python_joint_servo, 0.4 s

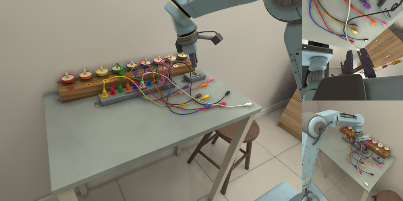R joints -19 28 -17 86 -39 89 -66, 568 -5 956, -11 -36 -93, 74 -65 17, 18. Torso joints 374. Base. Camera 91 419 1244, 71 -38 -60, -45 -89 2
arm.servo_j([-0.324, 0.490, -0.305, 1.505, -0.682, 1.549, -1.150])
arm.gripper.move(0.018)
torso.move(0.374)
base.move(0.000, 0.000, 0.000)

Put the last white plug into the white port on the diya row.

arm.servo_j([-0.310, 0.397, -0.359, 1.835, -0.904, 1.383, -1.234])
